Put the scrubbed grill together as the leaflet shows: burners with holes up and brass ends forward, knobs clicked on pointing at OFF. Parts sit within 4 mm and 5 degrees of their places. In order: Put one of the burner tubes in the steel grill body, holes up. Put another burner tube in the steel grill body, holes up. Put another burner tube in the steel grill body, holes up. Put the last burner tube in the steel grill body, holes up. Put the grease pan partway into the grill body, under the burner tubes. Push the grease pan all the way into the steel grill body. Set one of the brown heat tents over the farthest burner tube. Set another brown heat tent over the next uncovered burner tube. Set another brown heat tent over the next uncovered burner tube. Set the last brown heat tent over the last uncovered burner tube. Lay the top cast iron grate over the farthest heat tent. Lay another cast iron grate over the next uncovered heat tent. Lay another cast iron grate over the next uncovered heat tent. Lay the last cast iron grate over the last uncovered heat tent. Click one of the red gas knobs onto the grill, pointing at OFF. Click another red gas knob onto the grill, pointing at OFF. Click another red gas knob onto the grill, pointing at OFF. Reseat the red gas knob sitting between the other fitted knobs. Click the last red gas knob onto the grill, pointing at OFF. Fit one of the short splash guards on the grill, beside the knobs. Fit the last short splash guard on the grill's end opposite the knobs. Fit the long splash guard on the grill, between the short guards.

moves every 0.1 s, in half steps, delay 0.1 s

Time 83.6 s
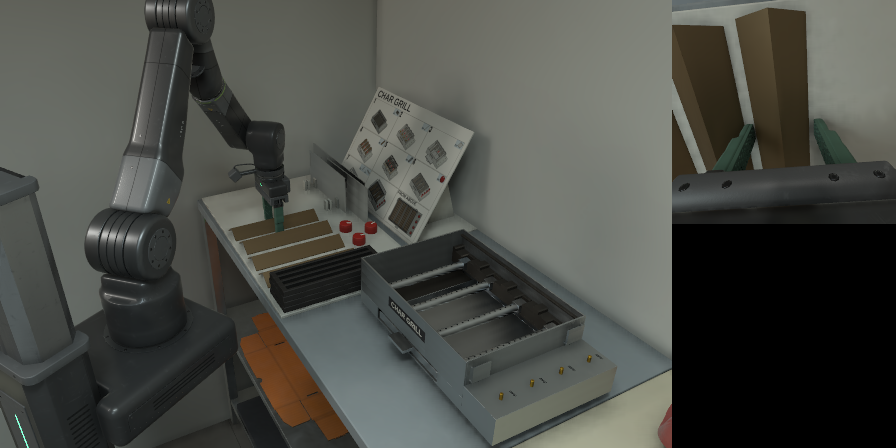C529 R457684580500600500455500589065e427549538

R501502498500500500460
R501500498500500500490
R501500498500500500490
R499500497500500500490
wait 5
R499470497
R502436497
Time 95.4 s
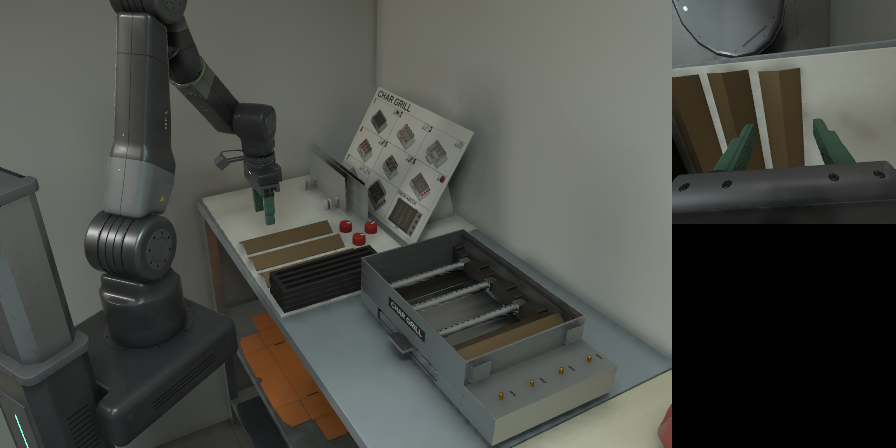C529 R455667559500600500455500589065e421534514

hold
R515516507
R529534514
R539542520
R542544520
R535544515
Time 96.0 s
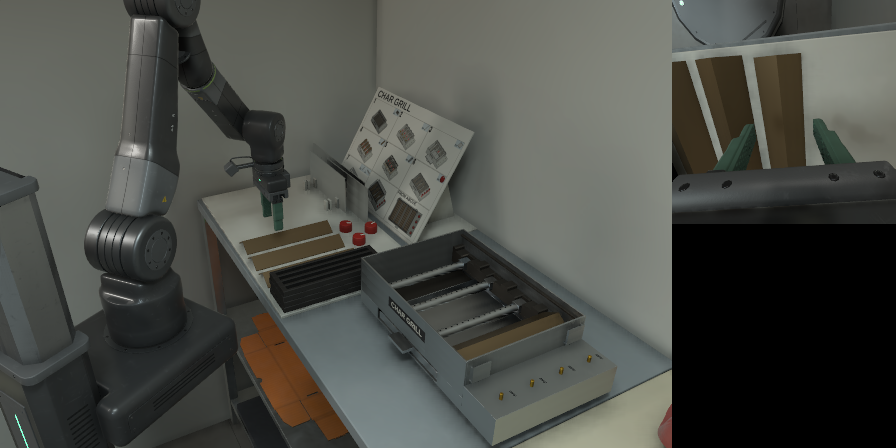C529 R460673562500600500455500589065e426538521

R522540510
R511534505
R502528501
R500516500
hold
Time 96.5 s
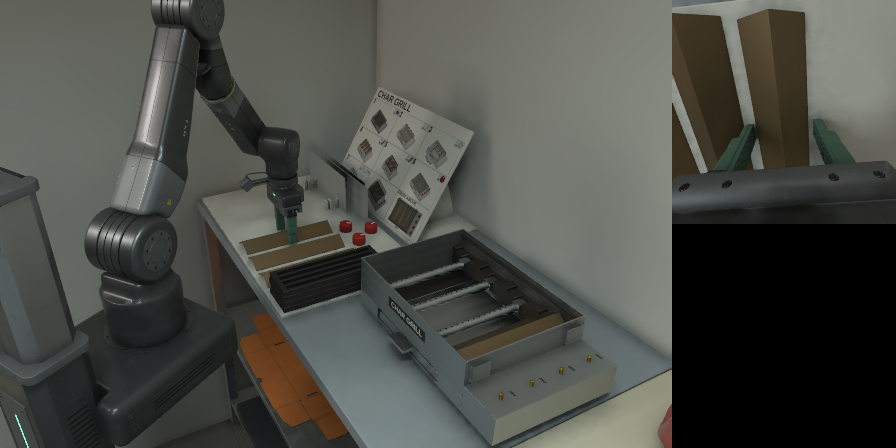C529 R466684565500600500455500589065e433545531

R499500497500500500460
R499500497500500500460
R499500497500500500460
hold
R499500497500500500490
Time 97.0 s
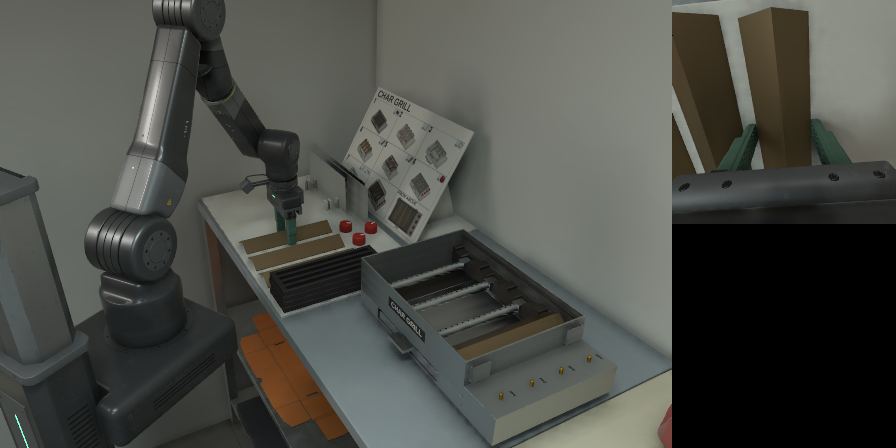C529 R466684565500600500455500589060e433546532

R499500497500500500490
R499500497500500500490
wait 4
R498470499
R498438499
R500408496
R508392491
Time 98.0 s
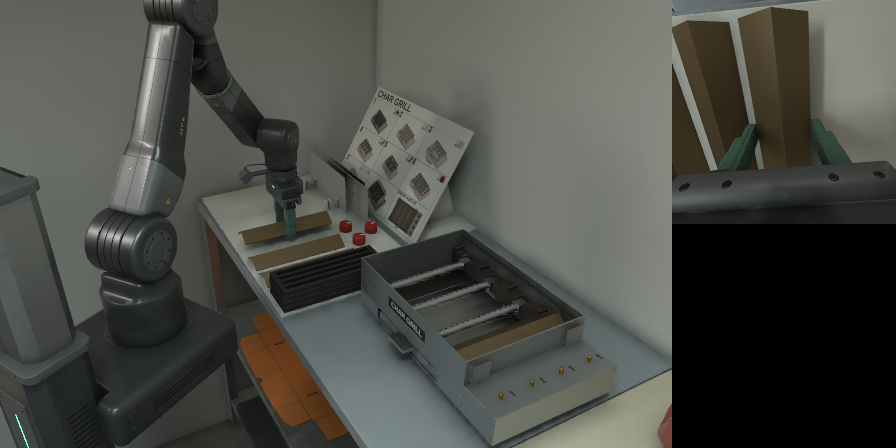C529 R466675565500600500455500589060e431542527

R531400465
R556424438
R575454420
R583478411
R586490405
